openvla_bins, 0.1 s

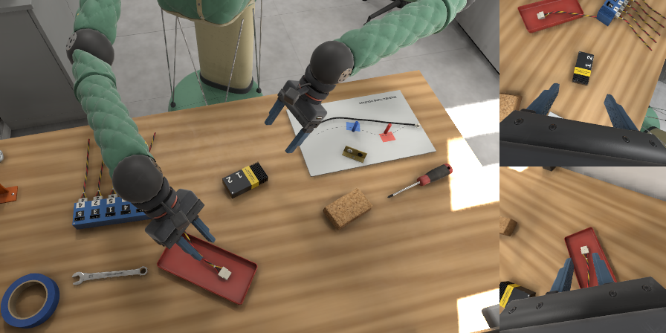R -100 168 761, 50 70 52, -54 71 -44, 36. L 74 -78 871, -46 65 60, -50 -75 43, 85. Camera 860, 2 -51 -86

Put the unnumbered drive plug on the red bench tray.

127 127 126 128 128 128 83 128 128 128 128 128 128 196
